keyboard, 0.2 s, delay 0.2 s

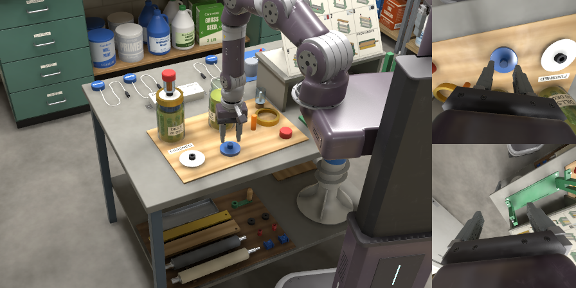R 692 737 1489, 0 100 0, -99 0 -15, 94. L 67 1055 1343, 0 100 0, -99 0 -15, 42. Base. Camera 1879, 1 63 78, 100 -2 0

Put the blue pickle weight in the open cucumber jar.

L> f10 s1
